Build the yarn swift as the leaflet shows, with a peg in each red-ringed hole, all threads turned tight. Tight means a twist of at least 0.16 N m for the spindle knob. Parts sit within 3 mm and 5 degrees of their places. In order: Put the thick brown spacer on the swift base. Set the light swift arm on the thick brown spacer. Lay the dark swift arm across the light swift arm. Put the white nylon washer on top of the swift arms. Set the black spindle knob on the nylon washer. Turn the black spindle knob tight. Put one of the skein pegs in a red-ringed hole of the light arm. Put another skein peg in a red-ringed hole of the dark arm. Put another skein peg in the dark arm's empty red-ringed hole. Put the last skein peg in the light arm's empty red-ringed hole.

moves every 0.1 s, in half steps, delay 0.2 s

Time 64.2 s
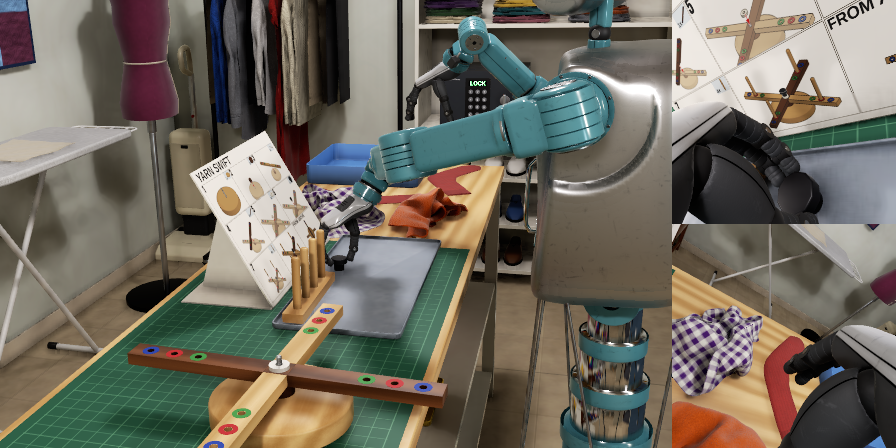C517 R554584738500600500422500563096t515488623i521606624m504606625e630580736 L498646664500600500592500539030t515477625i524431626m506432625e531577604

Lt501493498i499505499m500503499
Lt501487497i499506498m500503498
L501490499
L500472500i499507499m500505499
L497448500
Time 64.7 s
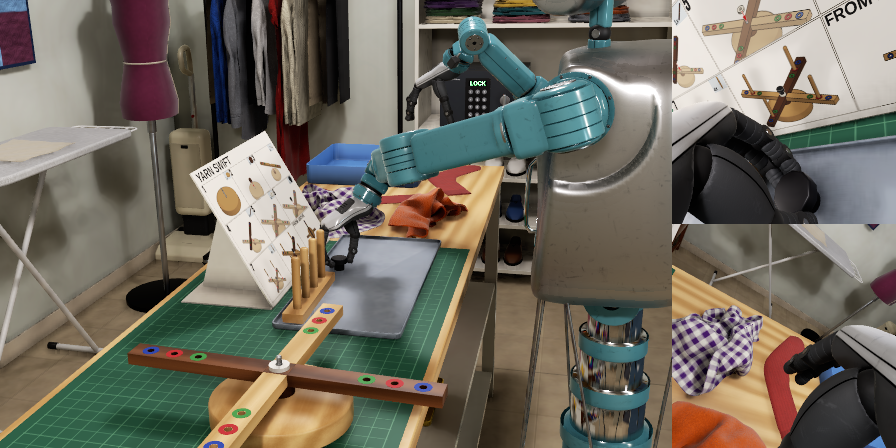C517 R554584738500600500422500563096t515488623i521606624m504606625e630580736 L498646664500600500592500539029t515477624i524432625m506433625e531577604

L500430500500498500500
L500418494500494500500
L499414490500492500500
L497418479500490500500
L495428467499488499500
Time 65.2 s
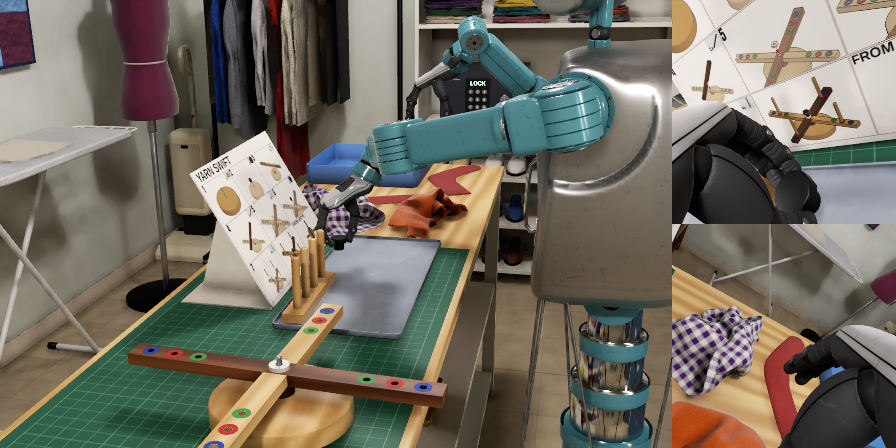C517 R554584738500600500422500563096t515488623i521606624m504606625e630580736 L498629663499600501591500542029t515476624i524432626m507433625e526569601

L491440451499486499500e471456464
L491454439500486500500e466446453
L490468426499484501500e467444441
L488482414499484499500e469444432
L484492401499484499500e472442423
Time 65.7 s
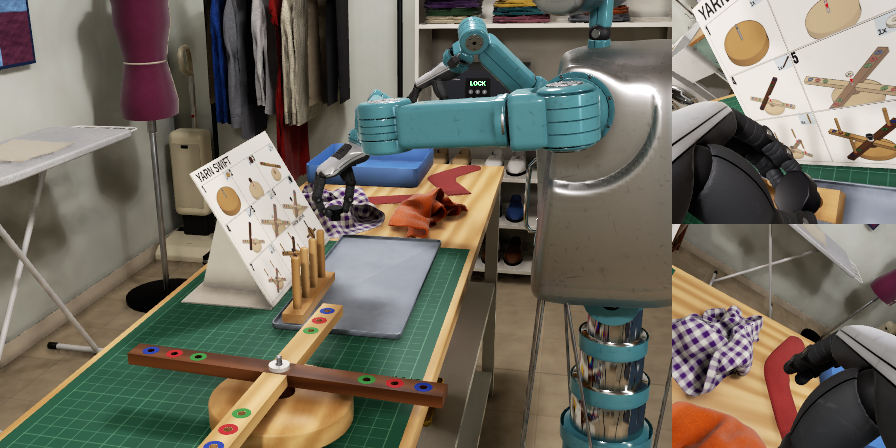C517 R554584738500600500422500563096t515488623i521606624m504606625e630580736 L497613651499600501586500552029t515476624i524432626m507433625e518557590

L484498391499482499500e478440418
L485500387499480499500e485444417
L485500387499480499500e488468411
L484500386499480499500e491490406
L484502386499480499500e497498404
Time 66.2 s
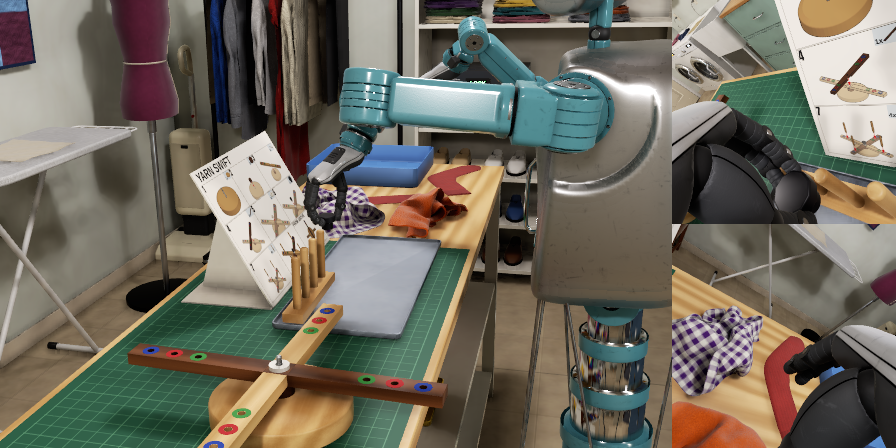C517 R554584738500600500422500563096t515488623i521606624m504606625e630580736 L493611624499600500576500565029t515476624i524432626m507433625e512544568

L484500386499480499500e504498405
L485498387500480500500e511496404
L485500387500480500500
L484502389497482500500
L482502387497482500500
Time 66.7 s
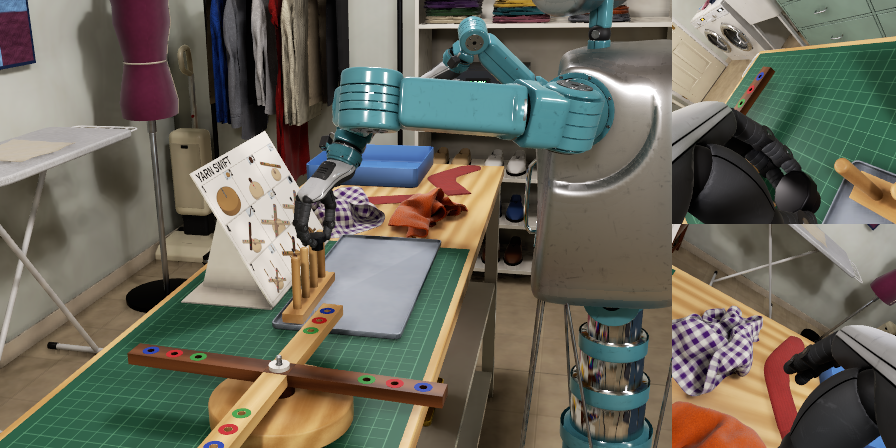C517 R554584738500600500422500563096t515488623i521606624m504606625e630580736 L489611594500600501563500578029t515476624i524432626m507433625e514543542

L484500389499480499500
L485498387500480500500e540506416
L485500387500482500500e544506420
L485500387499482501500e547508426
L482500387499480501500
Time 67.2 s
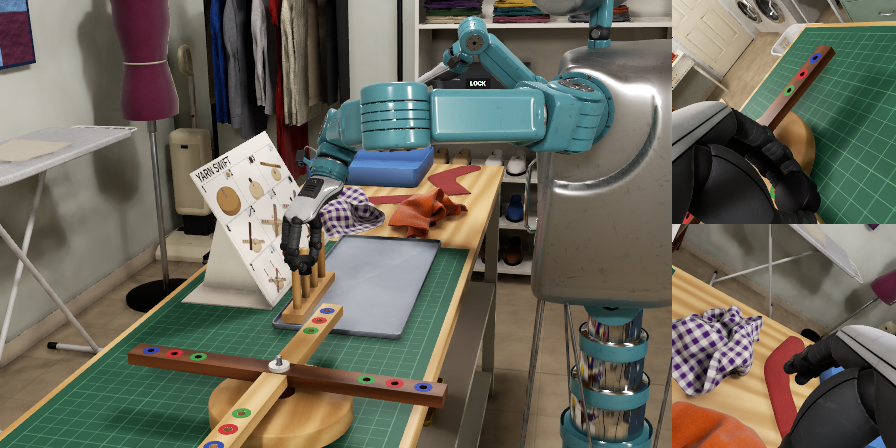C517 R554584738500600500422500563096t515488623i521606624m504606625e630580736 L484611564500600500548500587029t515476624i524432626m507433625e524545519

L482500387500480500500
L485502387499480499500
L486504392497484500500
L485506399499488501500
L487512413500492500500
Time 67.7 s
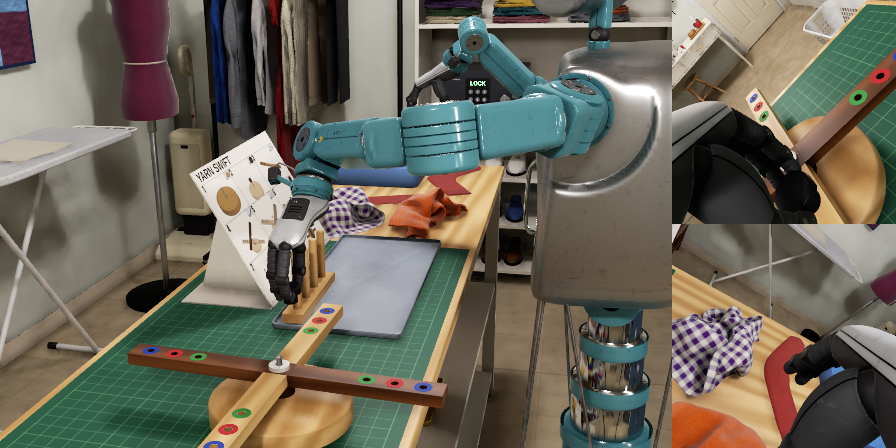C517 R554584738500600500422500563096t515488623i521606624m504606625e629580736 L480612534501600500532500595029t515476624i524432626m507433625e536550503

L490518429
L494522452
L497526473499500501500
L499520490
hold
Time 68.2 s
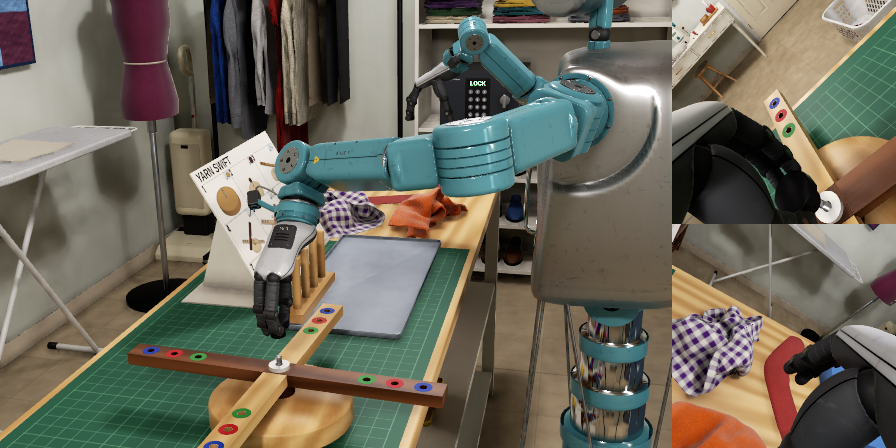C517 R554584738500600500422500563096t515488623i521606624m504606625e629580736 L477616515501600500528500596029t515476624i524432626m507433625e543554498

L499502501
hold
hold
Lt502489498
L500500500501500501500
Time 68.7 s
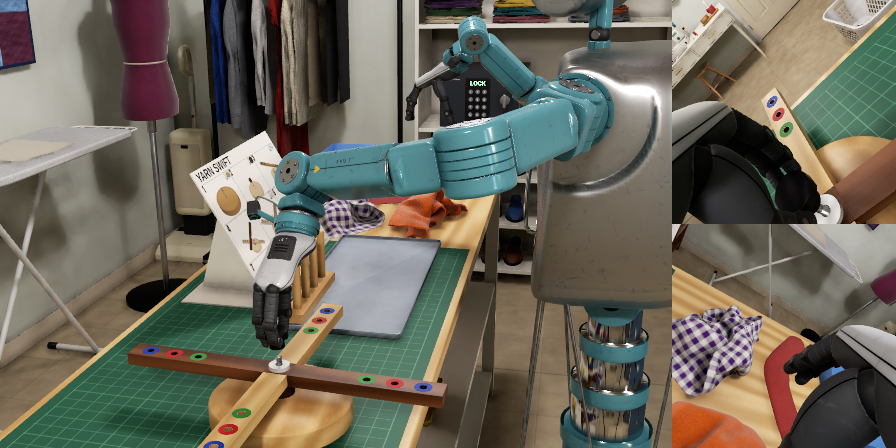C517 R554584738500600500422500563096t515488623i521606624m504606625e629580736 L477618514500600500528500596029t515476624i524432626m507433625e543554498

L503504500504500502500
L504510499505500503500
L503514500
L500514500501500501500
L500514500
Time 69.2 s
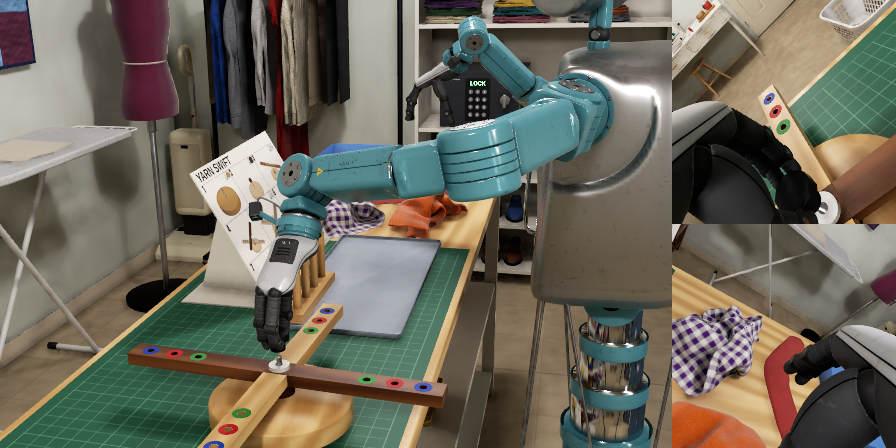C517 R554584738500600500422500563096t515488623i521606624m504606625e629580736 L478620514499600502528498596029t516477624i524432626m506433625e544554497

L500516500
L500514500
L500510500
hold
hold
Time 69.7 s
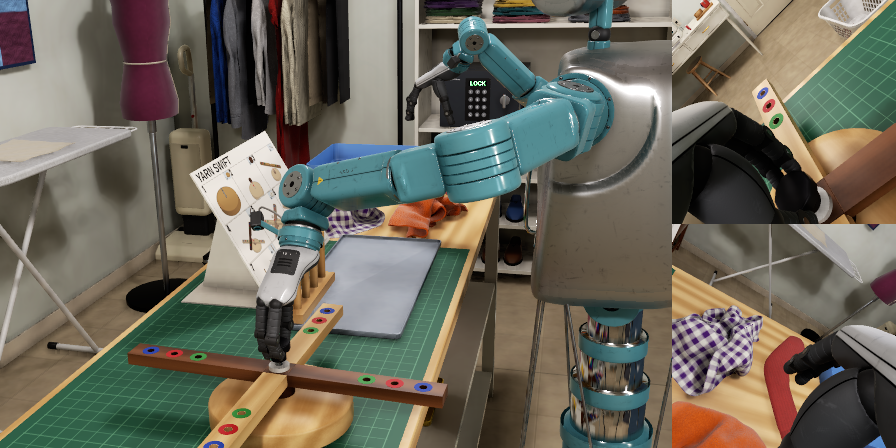C517 R554584738500600500422500563096t515488623i521606624m504606625e629580736 L478623514498600502528498596029t516477624i524432626m506434625e543554498

L499500499500546500500t501485497i499508498m499505498
L499500499501592499500t502478494i499512497m499509497
L499500499503614500500t502476493i499512496
L499502499501614501500t502475493i499513496m500510497
L499502501500610500500i498513496e574518475
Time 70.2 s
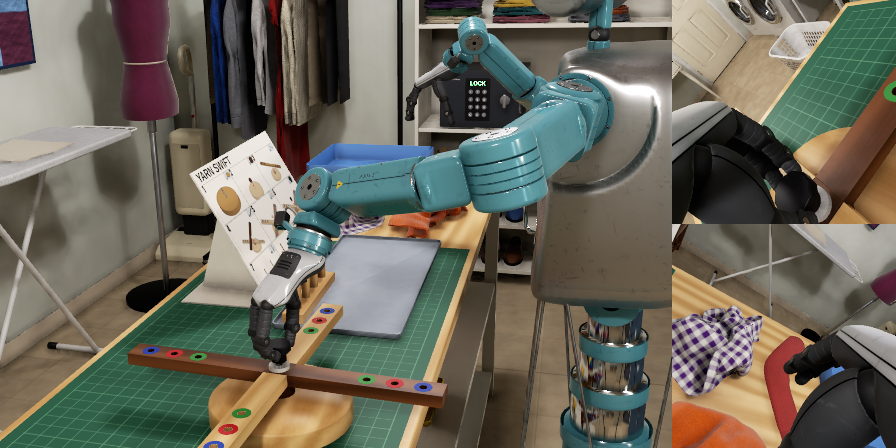C517 R554584738500600500422500563096t515488623i521606624m504606625e629580736 L477624514501600503572497569028t516477624i524433626m506435625e555557491

Re503498500 L500502500501604499500e548498484
Re500498500 L500502500503594500500e522476491
L500502500500582500500
L500502500500574500500
L500502500501572499500
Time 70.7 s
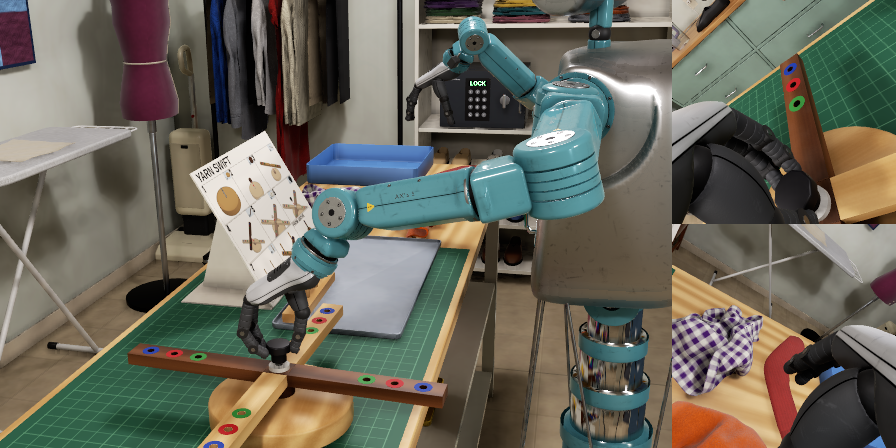C517 R554584738500600500422500563096t515488623i521606624m504606625e630580736 L477624514503600502600498494027t516476624i524432626m506434625e566556487

L500502500500572500500
L500502500500574500500
L501502499499582499500
L501502499499596499500
L501502501500606500500t500477493i498515496m500510496
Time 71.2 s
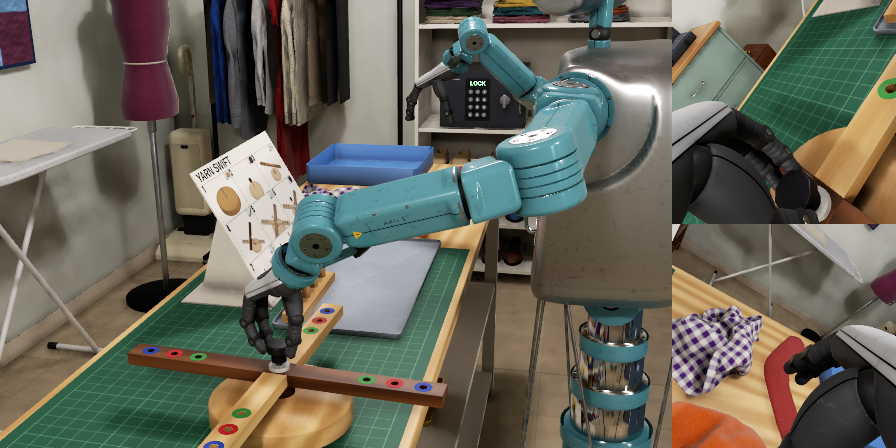C517 R554584738500600500422500563096t515488623i521606624m504606625e630580736 L477624514503600500575498434027t516476624i524432626m506434625e561556488

L501502501500612500500
L503502500499616499500
L501500499499616499500
L503500500499598499500
L503500500499556499500
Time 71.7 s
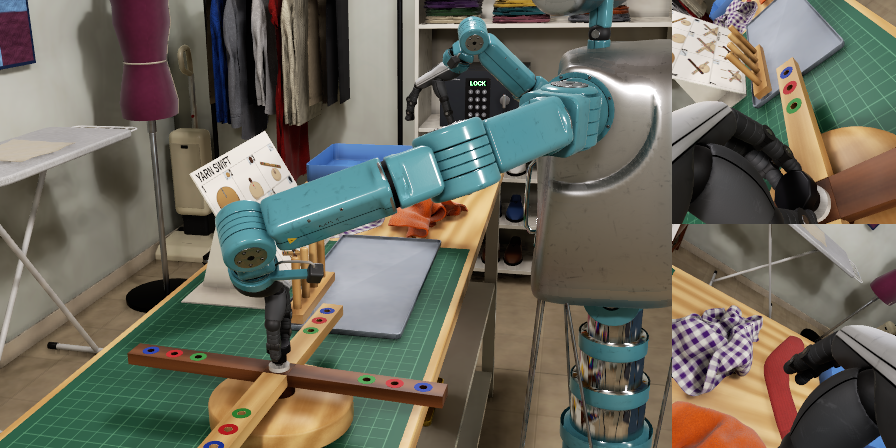C517 R554584738500600500422500563096t515488623i521606624m504606625e630580736 L477624515501600498476499403027t515475624i524432626m506434625e532556508

L501500499
hold
hold
L500500500499496501500t501486497i499508498m500507498
L500500500499490501500t500498500i500501500m500501500
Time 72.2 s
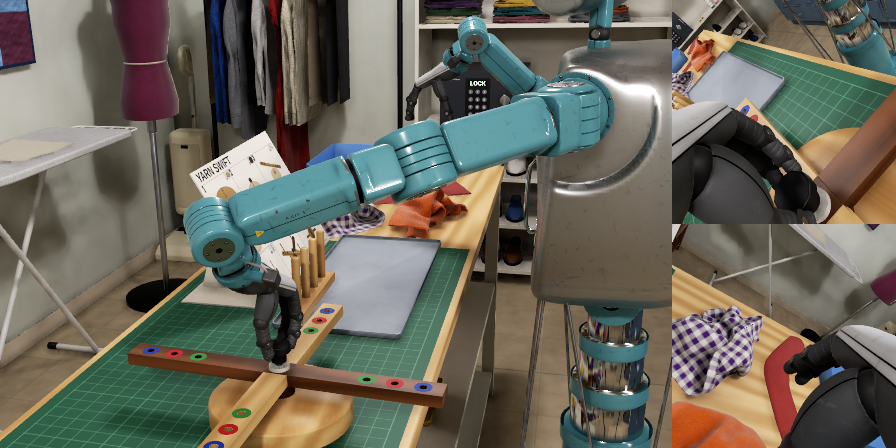C517 R554584738500600500422500563096t515488623i521606624m504606625e630580736 L477624515502600498453499412027t515476624i524433626m506434625e526558515

L500500500499484501500t500501500i500499500m500499500
L499502499500474500500t501501500i500498500m500498500
L497502497500440500500t501501500i500498500m500498500
L499502496500406500500t501502500i500498500m500498500
L500498497500388500500t501506500i499493500m500493500
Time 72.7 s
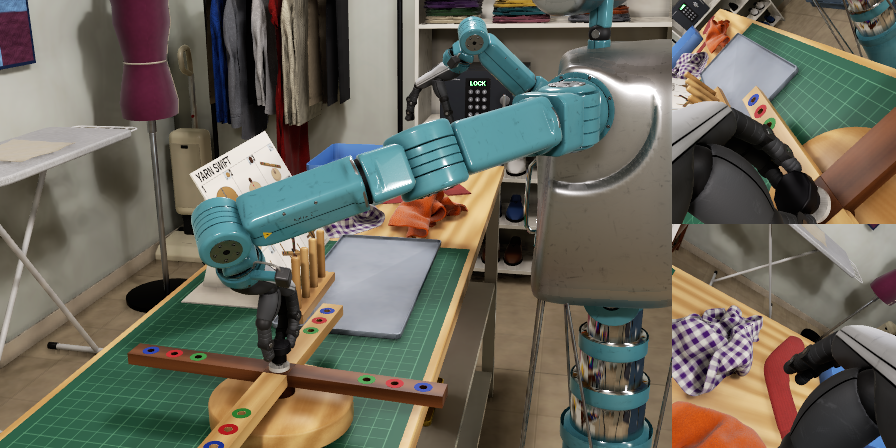C517 R554584738500600500422500563096t515488623i521606624m504606625e630580736 L477624515502600497476497403032t514478625i525430626m506431625e532557508

L501498499500384500500t500504499i499492499m500492499
L500500500501390501500i499495499
L500500500500396503500i500499500m500498500
L500498500501408501500i500501500m500501500
L500496500503422503500
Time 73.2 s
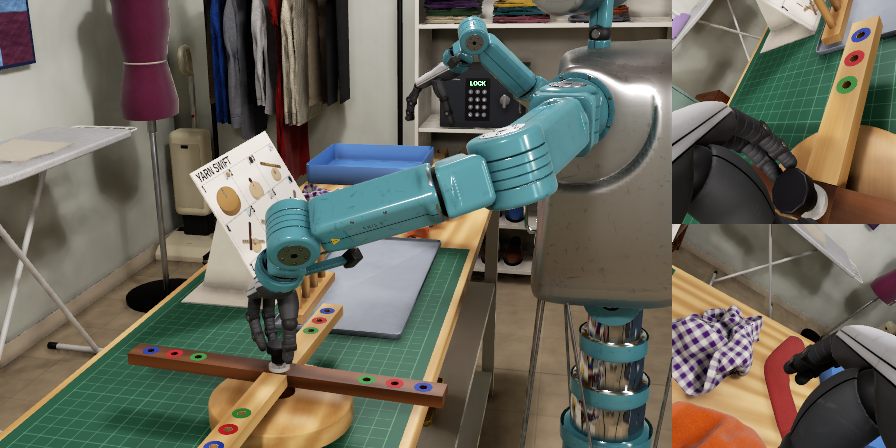C517 R554584738500600500422500563096t515488623i521606624m504606625e630580736 L477624514504600499568496427044t515482624i524423625m506423625e557554490

L500498500501430501500t500500501i500501500
L501500501500432500500
L501500501500432500500
L500500500501432501500
L500500497501430501500e497512500
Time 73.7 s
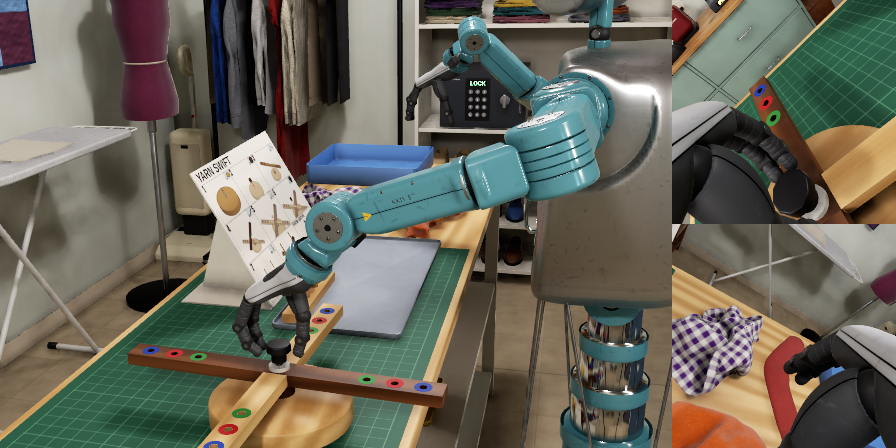C517 R554584738500600500422500563096t515488623i521606624m504606625e630580736 L477624515503600501599497484043t515482625i524424625m506424625e564550487

L500500497500418500500
L500498500500404500500
L500500500499394501500
L499500501499388501500
L500500500500384500500
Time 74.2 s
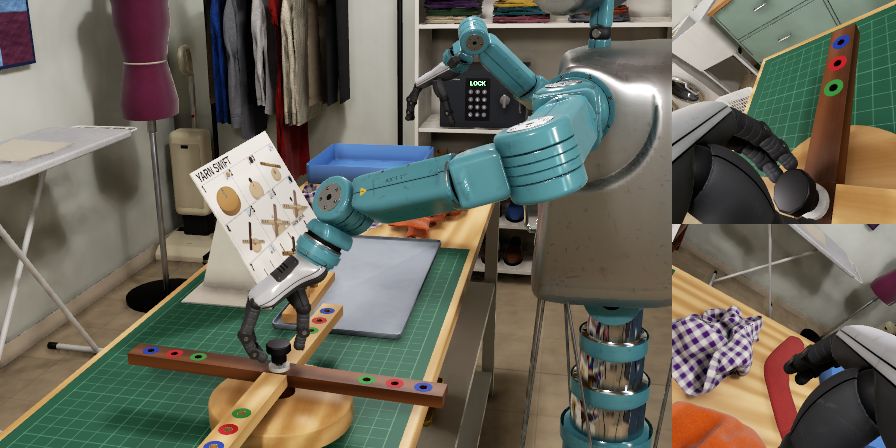C517 R554584738500600500422500563096t515488623i521606624m504606625e630580736 L478624515501600504581497558043t515482625i524424625m506424625e557553490

L503500500499384499500
L503502500499384499500
L503502503500386497500
L501502504500418497500
L501500504499464499500e475498523
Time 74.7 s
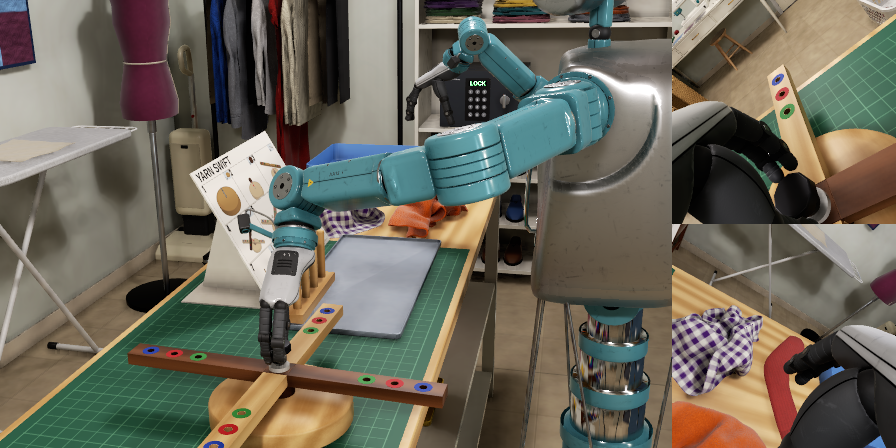C517 R554584738500600500422500563096t515488623i521606624m504606625e630580736 L478624514497600502490497599043t515482625i524424625m506424625e537557503

hold
L500500500500500500500
hold
Lt500498500i500501500
L500500500500502500500t500493500i500507500m500506501
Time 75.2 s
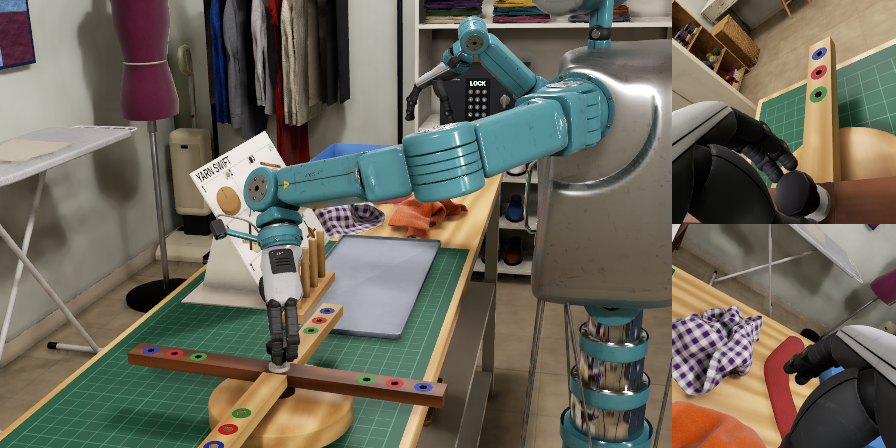C517 R554584738500600500422500563096t515488623i521606624m504606625e630580736 L478624515497600501474498597043t515482625i524424625m506424625e534556506

L500502500500508500500t500489500i500512500m500511501
L500504497500536500500t501497500i500501500m500501500
L500502497500574500500t501492498i500503499m500502498
L500502497500598500500t501483495i499507498m500505497
L500500497500606500500t501476492i499511497m500510496
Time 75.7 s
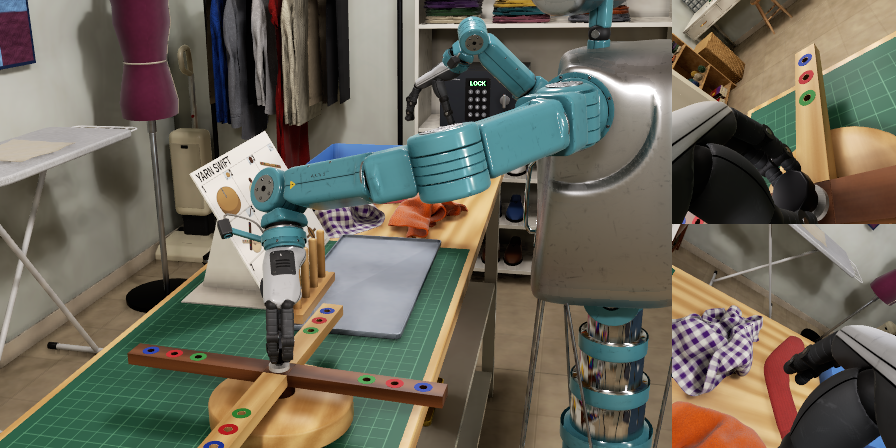C517 R554584738500600500422500563096t515488623i521606624m504606625e630580736 L478624515498600502501498600032t516476625i524430625m506429625e538556502

L499500496500606500500t501478493m500508497
L499500496500606500500t501477493i499512497m500509497
L499500496500606500500
L499500496501606501500m500509498e570490470
L497500497501596501500i498511497
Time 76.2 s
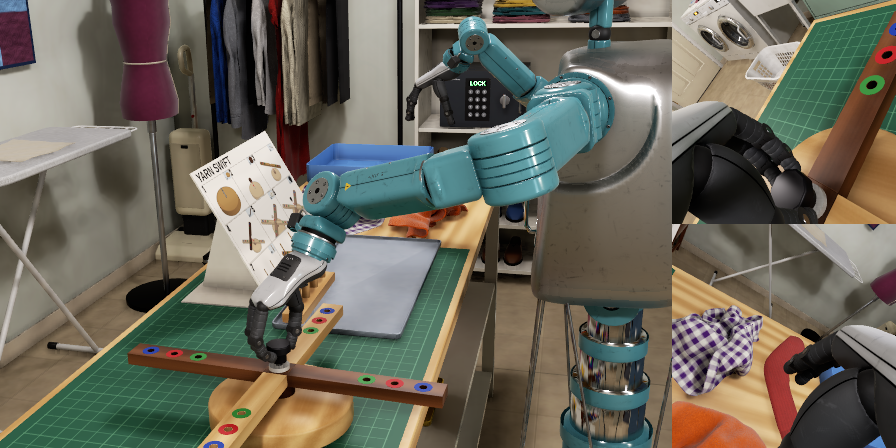C517 R554584738500600500422500563096t515488623i521606624m504606625e630580736 L478624515501600503582497557028t517474624i524431625m506431624e557553490

L499500499501584501500e527482492
L499500499500576500500
L497500497500570500500
L497500497501566501500
L496500498501564501500
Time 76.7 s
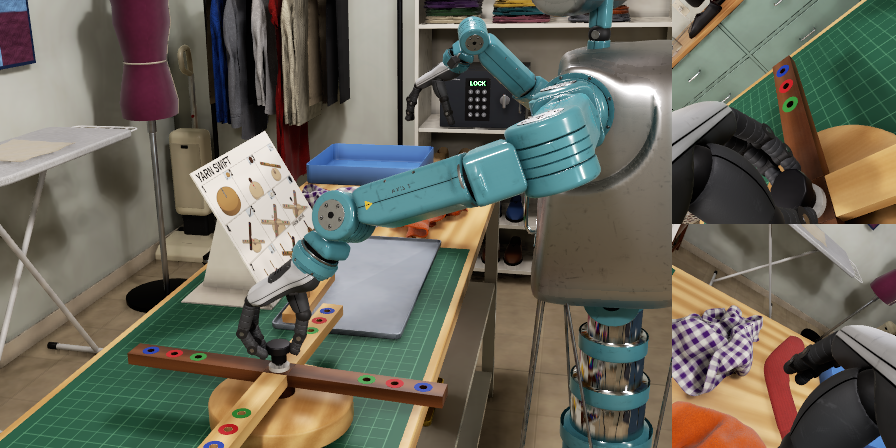C517 R554584738500600500422500563096t515488623i521606624m504606625e630580736 L478624515503600502599497484028t517474624i524431625m506431625e564550488

L497500500500568500500
L497500500500574500500
L497500500500578500500
L497500500500586500500
L497500503500598500500
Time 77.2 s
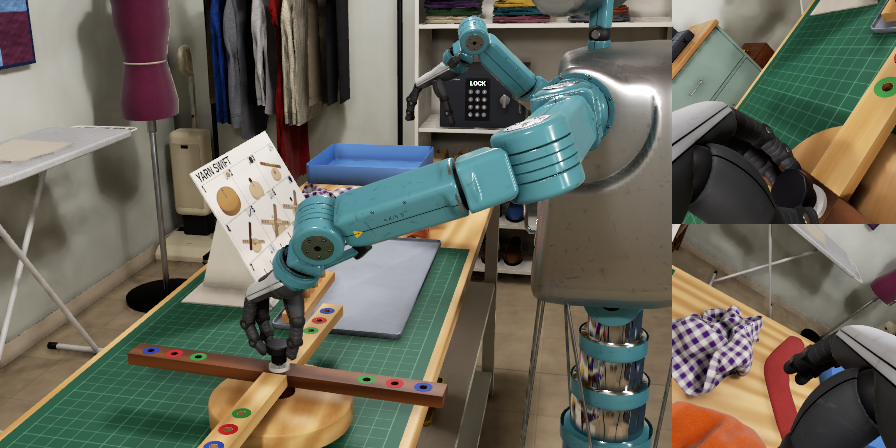C517 R554584738500600500422500563096t515488623i521606624m504606625e630580736 L477624515504600500570497429028t517474624i524431625m506432625e557553490

L497500503500606500500
L497500503500606500500
L500500503500606500500t499478493
L500500503499604499500
L500500503500572497500
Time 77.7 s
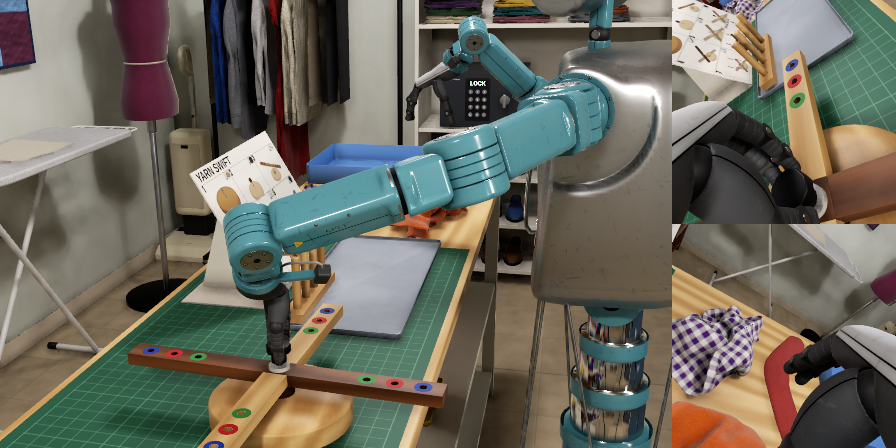C517 R554584738500600500422500563096t515488623i521606624m504606625e630580736 L477624515501600498485498401028t517474624i524431625m506431625e535558504

L500500503500530497500
L500500503499508499500
hold
L500500503499500499500t499481495i498510498m500508498
L500500500499496499500t499492498i499504499m500503499
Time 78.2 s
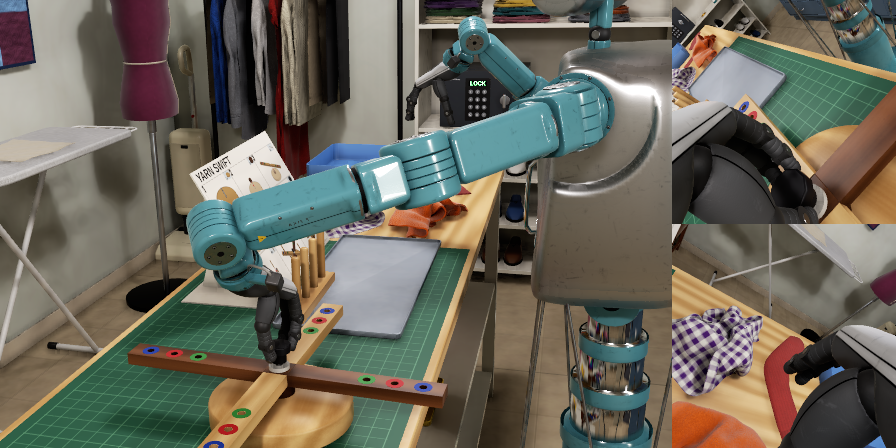C517 R554584738500600500422500563096t515488623i521606624m504606625e629580736 L477624515501600497454498411028t517474624i524431625m506431625e527561514

L499500499500492500500t500501500i500499500m500499500
L499500499500486500500m500499500
L499500499500478500500t500501500i500499500m500499500
L500500497500448500500t500502500i500498500m500498500e541478450
L500500497499414499500t500505500i500496500m500496500
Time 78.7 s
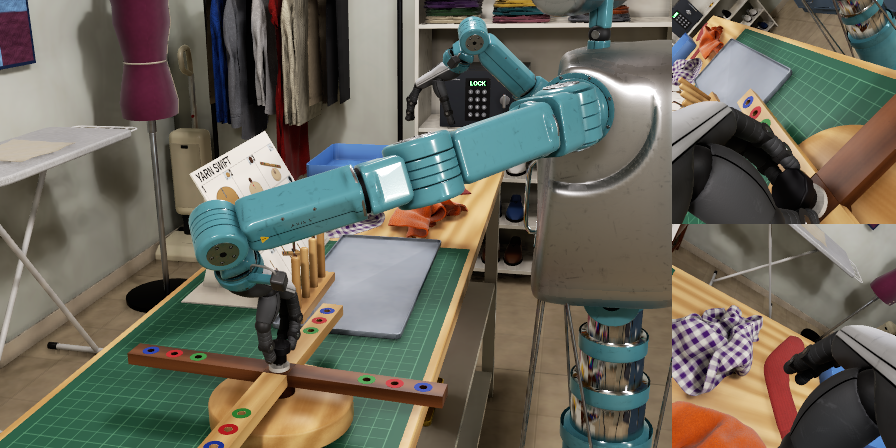C517 R554584738500600500422500563096t515488623i521606624m504606625e630580736 L477624515501600497464498407032t517476624i524429625m506429625e529560511

L503500497500394500500t499506500i500495500m500495500
L500500497501388501500m500497500
L500500497501390501500t499502500i499499500
L503500497500392500500
L501498499501404501500
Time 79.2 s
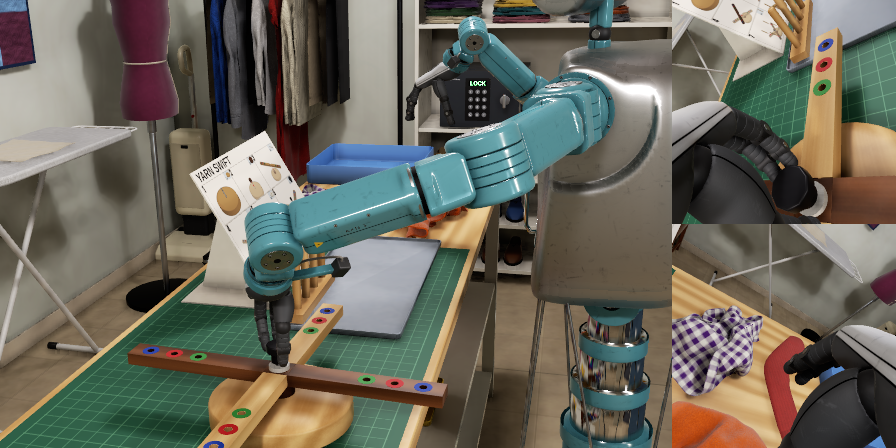C517 R554584738500600500422500563096t515488623i521606624m504606625e630580736 L477625514504600498550497413043t516482624i524423625m506425625e551554493

L500498500501422501500
L500498500501434501500
L501500501501438501500
L503500500501438501500
L501500499501438499500
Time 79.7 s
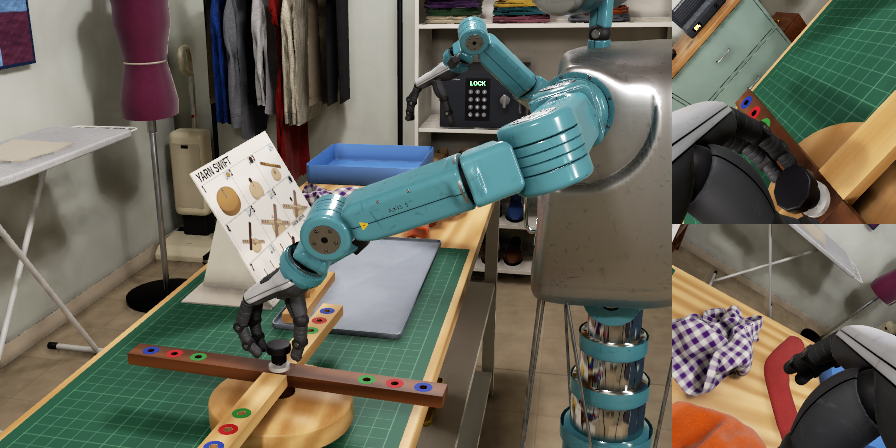C517 R554584738500600500422500563096t515488623i521606624m504606625e630580736 L477625514503600501594498467043t516482624i523424625m506425625e562549488

L500500500501436499500
L500500500500428500500
L500500500499414501500
L499498499499404501500
L499498499499396501500
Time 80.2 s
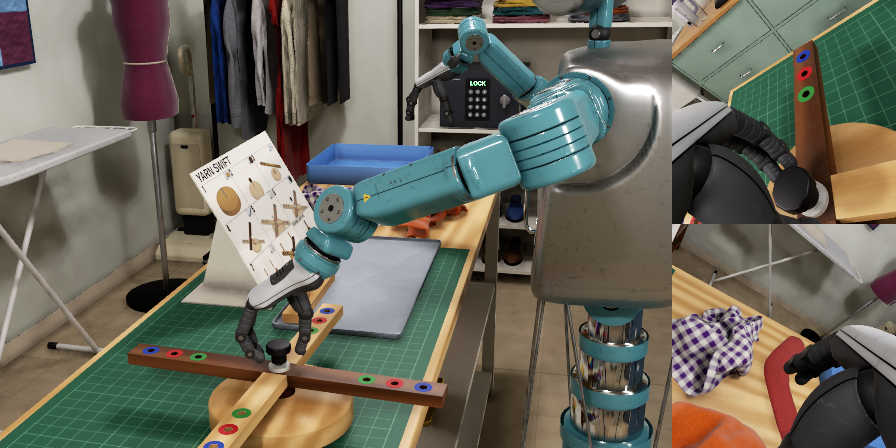C517 R554584738500600500422500563096t515488623i521606624m504606625e630580736 L478625514502600503595497530043t516482624i523424625m506425625e561548489

L500500500500390500500
L500502500500388500500
L501502501500388500500
L503500503499388499500
L503500503499404499500e439522549
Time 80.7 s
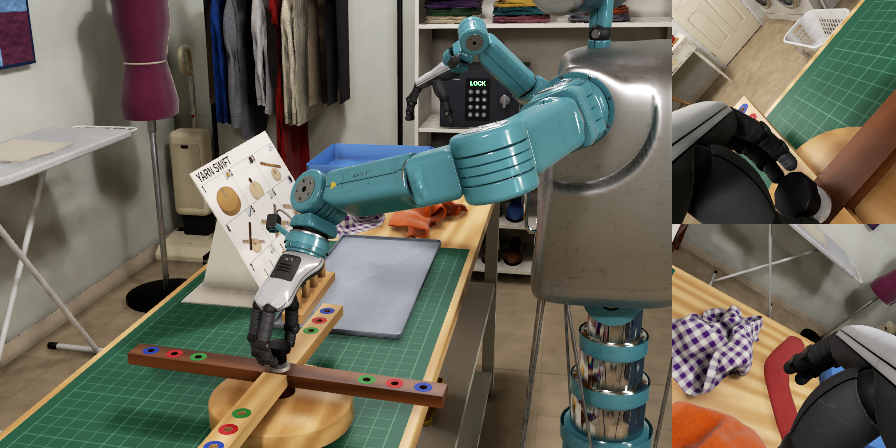C517 R554584738500600500422500563096t515488623i521606624m504606625e630580736 L477624514498600503528498596043t516482624i523424625m506425625e544556497

L503502503499446499500
hold
L501500499501498499500
L500500500
hold
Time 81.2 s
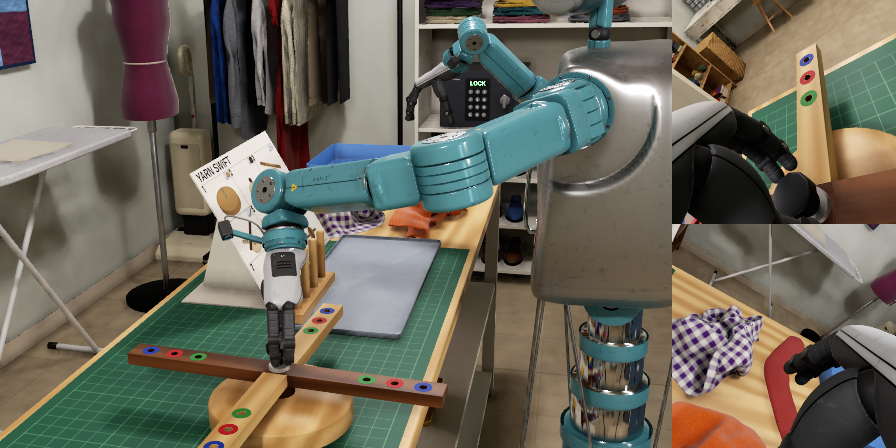C517 R554584738500600500422500563096t515488623i521606624m504606625e630580736 L478624514497600502484498599043t516482624i523424625m506425625e536559503

L499502501500502500500t499495500i500504500m500504500
L499500501500506500500t499490500i500510500m500510500
L499500501500524500500t500498500i500501500m500501500
L499500499500564500500t501493498i500501499m500501499
L500500497500598500500t501485496i499503499m500503498
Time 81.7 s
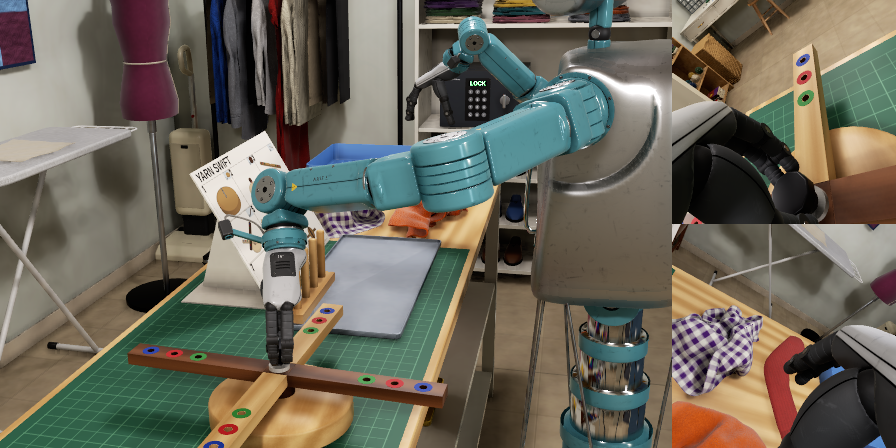C517 R554584738500600500422500563096t515488623i521606624m504606625e630580736 L477624515497600502492498600032t515478625i523430625m506431625e537559503

L502500496500612500500t501478494i499508498m500508497
L500500494500614500500
L500500494500614500500t500479494i500509498m500509497
L499500493500610500500e570474467
L499500493500602500500t499479494
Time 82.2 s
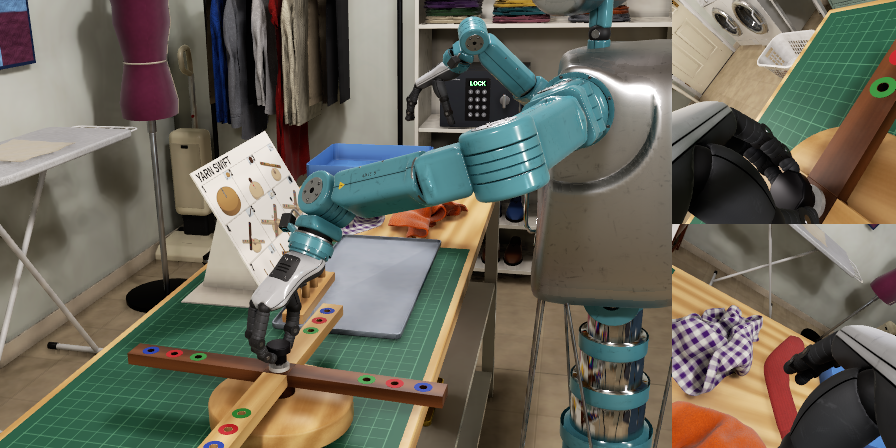C517 R554584738500600500422500563096t515488623i521606624m504606625e630580736 L477625515501600504577497563029t518475624i523431624m506431624e554551491

L500500494501594501500e533472489
L499500496501582501500e514464498
L498500494501568501500
L496500496499558501500e491484505
L496500496499556501500
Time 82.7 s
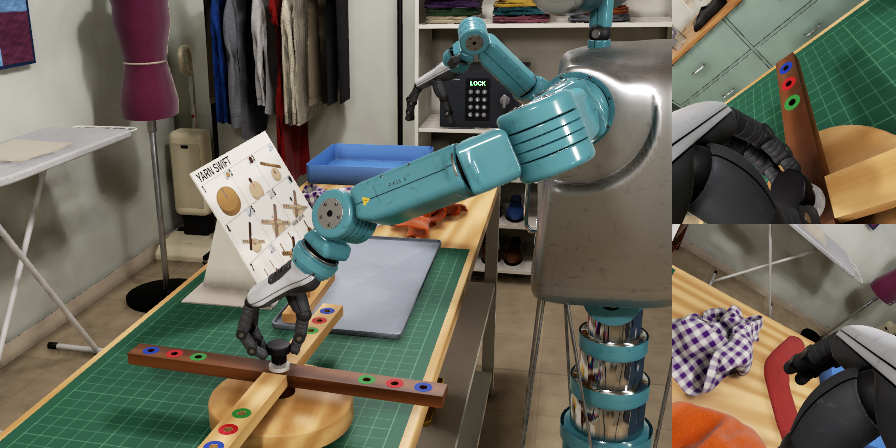C517 R554584738500600500422500563096t515488623i521606624m504606625e630580736 L478625515504600502599497489028t518474624i524431625m506431624e562545489

L496500496500558500500
L496500496501562501500
L496500496501566501500
L495500497501574501500
L495500497500592500500
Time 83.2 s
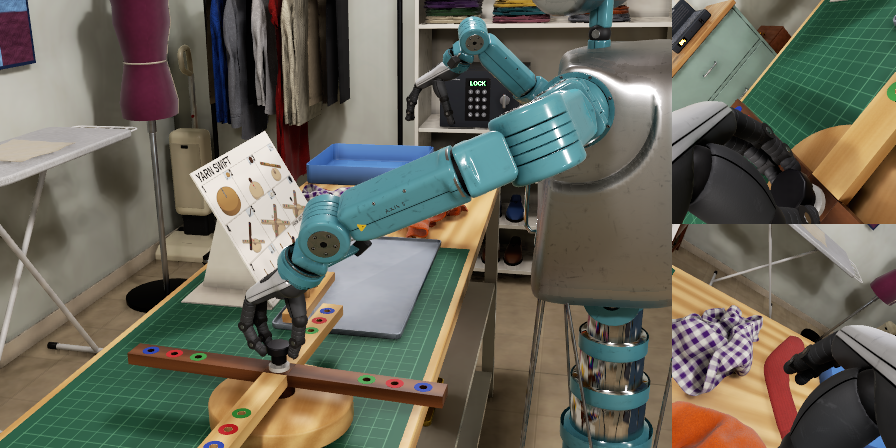C517 R554584738500600500422500563096t515488623i521606624m504606625e630580736 L478625515504600500583497444028t518474624i524431625m507431624e559547489

L494500500501606501500
L494500500501614501500
L496500501501614501500
L496500501500614500500
L497500503500598500500
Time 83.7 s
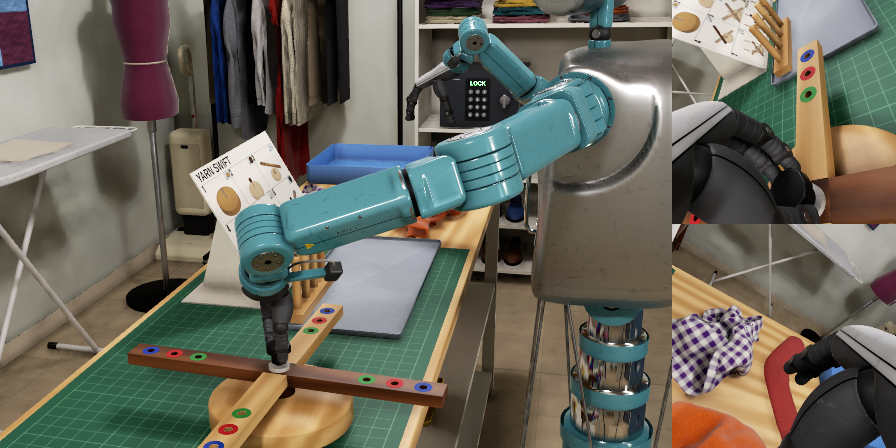C517 R554584738500600500422500563096t515488623i521606624m504606625e630580736 L477625514502600498498498400028t519473624i524431625m507430624e539559501

L498500504500556500500
Lt497481494i498510498m499511497
hold
hold
L497500503500496500500t499488497i499506499m500506498
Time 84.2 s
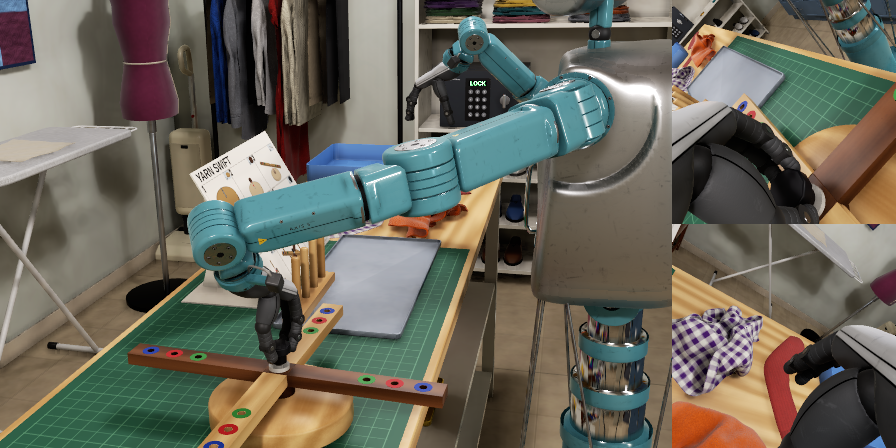C517 R554584738500600500422500563096t515488623i521606624m504606625e630580736 L477625514501600497455498411028t518473624i524431625m506430625e528563513

L497500500500492500500t500498500i500501500m500501500
L497500500500484500500t500501500i500499500m500499500
L497500500500472500500t500501500i500499500m500499500
L497500500500440500500t500502500i500498500m500498500e551478443
L499500499500406500500t500502500i500498500m500497500
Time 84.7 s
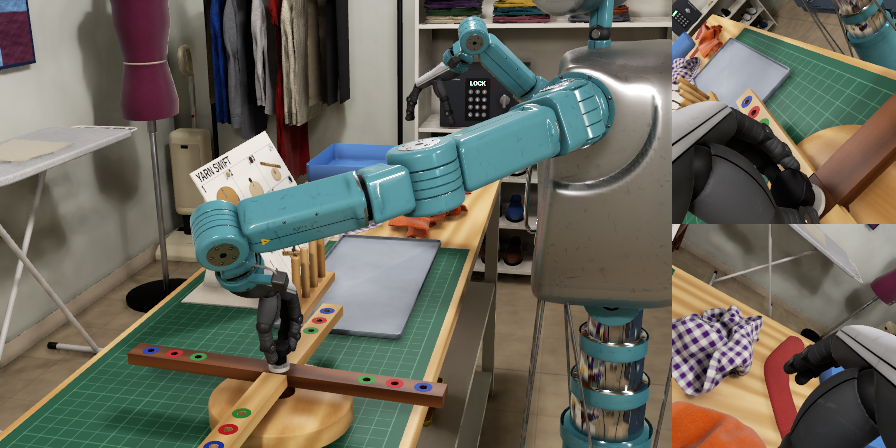C517 R554584738500600500422500563096t515488623i521606624m504606625e630580736 L477625514501600497465497406032t518475624i524428625m506428625e530562510

L501500499503388500500t500504500i500497500m500497500
L501498499503384500500m500499500
L501498499501388501500t500503500
L501500499501396501500t499503500m500499500
L500498500501412501500t498503500
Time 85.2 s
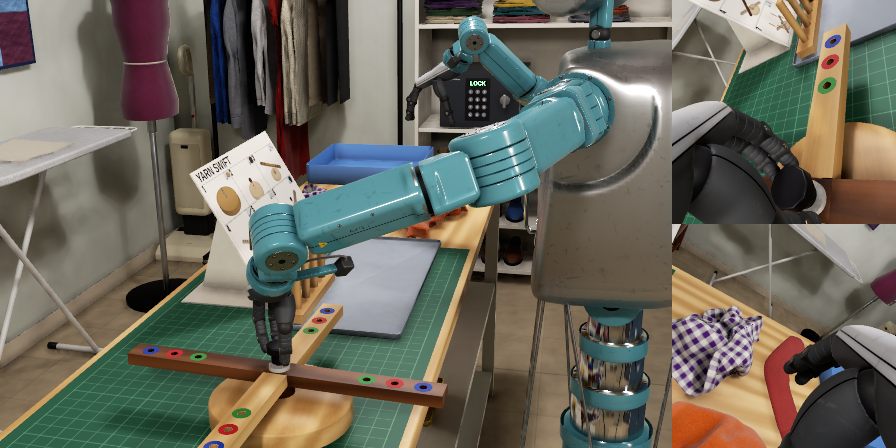C517 R554584738500600500422500563096t515488623i521606624m504606625e630580736 L477625514504600498555497417039t518479624i524425625m506426625e552552492

L500498500501430501500
L500498500501442501500
L500500500501446501500
L500500500500446500500
L501500501501446499500
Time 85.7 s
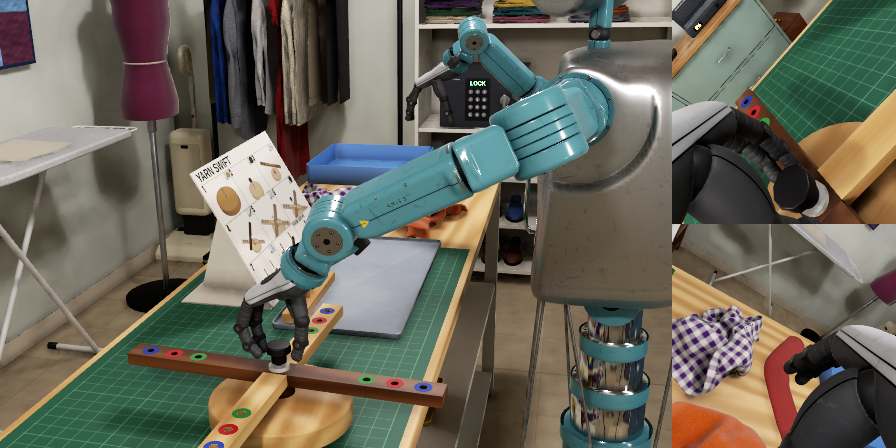C517 R554584738500600500422500563096t515488623i521606624m504606625e630580736 L477625514503600501594498467042t516482624i524425625m506425625e560543489

L500498500500446500500
L500500500501446501500
L499500499501438501500
L499500499500418500500
L499498499499400501500
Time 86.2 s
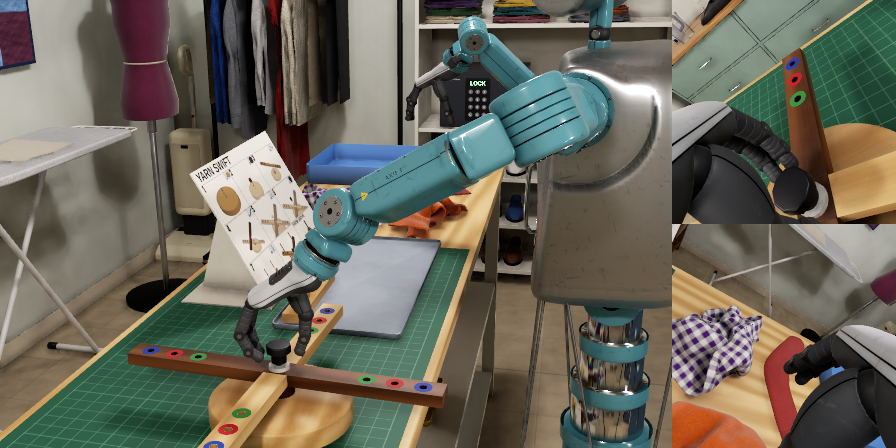C517 R554584738500600500422500563096t515488623i521606624m504606625e630580736 L478625514502600503599497516042t516482624i524425625m506425625e559542490

L500498500499388501500
L503500500500384500500
L501502501500384500500
L501502501499396499500
L503502503499436499500
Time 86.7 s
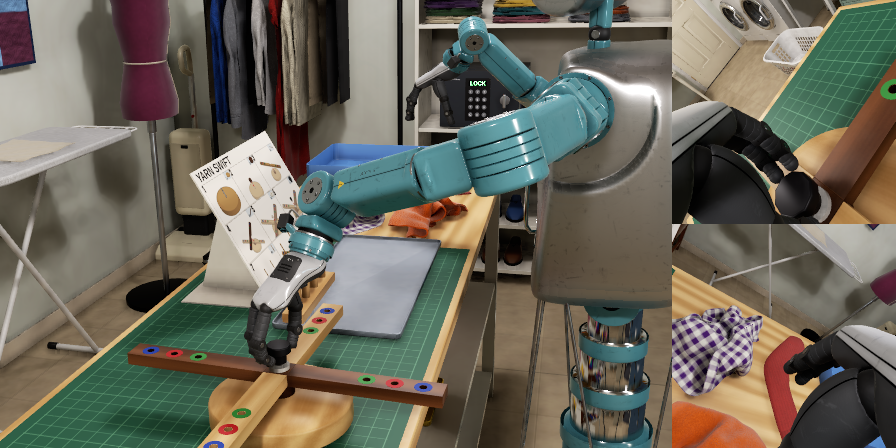C517 R554584738500600500422500563096t515488623i521606624m504606625e630580736 L477624514498600504551498586042t516482624i524425625m506425625e550551493

L503502503500476497500
hold
hold
L500500500500504500500t499497500i500504500m501503500
L500500500500514500500t499491500i500509500m501508500
